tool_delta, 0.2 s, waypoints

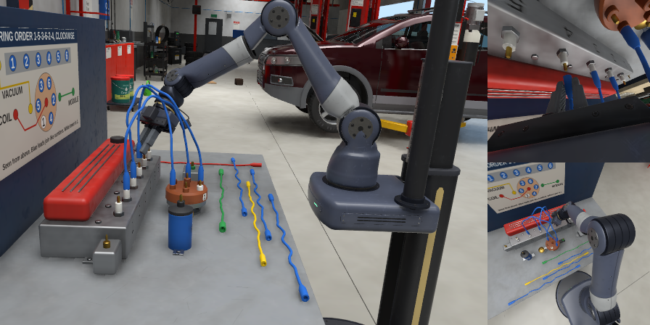R -263 316 1198, -38 77 -51, 80 0 -60, 14. Base. Camera 1293, 2 27 96, 100 -6 0

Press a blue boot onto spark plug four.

R505500507500500500486 B500500500
